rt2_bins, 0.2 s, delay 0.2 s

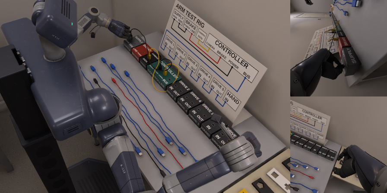R 385 -492 313, 1 34 -94, 100 1 1, 15, tips 15 26 125, 15 68 125, 7 43 74, -10 40 66, -21 39 59. L 553 458 69, 79 -7 -61, -1 99 -13, 0, tips 14 -37 123, 16 -58 125, 7 -45 63, -11 -43 55, -22 -42 50. Base. Camera -116 -774 1117, 35 57 -74, 85 -53 0

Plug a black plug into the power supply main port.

0 128 128 128 128 128 128 215 128 128 128 128 128 128 128 128 128 128 128 128 128 128 128 128 129 126 126 128 128 255 126 127 128 128 128 128 128 128 128 128 128 128 128 128 128 128 128 128
